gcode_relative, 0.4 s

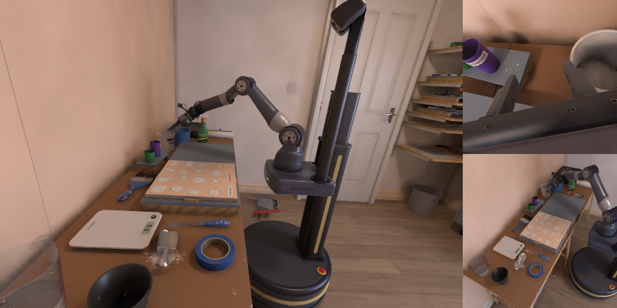R 730 -232 157, 72 31 -63, 39 -92 0, 65. Base. Camera 414 1051 484, -4 -94 -34, -100 2 7

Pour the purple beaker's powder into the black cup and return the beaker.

G91 G1 X-0.1 Y-1.2 Z-0.2
M100 (base) 1.0 26.6 0.0
